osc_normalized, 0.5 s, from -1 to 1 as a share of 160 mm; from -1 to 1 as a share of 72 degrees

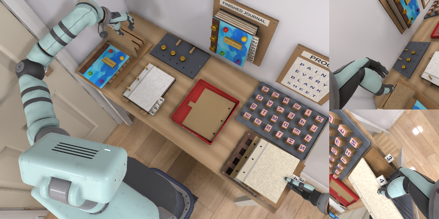R 408 -431 81, 7 99 -8, -1 -8 -100, 0, tips 12 35 104, 15 46 104, 5 44 105. L 583 361 211, 2 -2 -100, -95 32 -3, 28, tips 13 -19 104, 20 -60 105, 5 -60 105. Base. Camera 163 -223 1029, 24 29 -92, 54 -83 -12

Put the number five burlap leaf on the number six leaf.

[0.000, 0.002, 0.001, 0.000, 0.000, 0.000, 1.00, 0.004, 0.006, -0.005, 0.000, 0.000, -0.003, 0.000, 0.000, 0.000, 0.030, 0.518, -0.069, 0.005, 0.021, 0.193, 0.31, 0.000, 0.000, 0.000, 0.000, 0.000, 0.000, 0.000, 0.000, 0.000, 0.000, 0.000, 0.000]
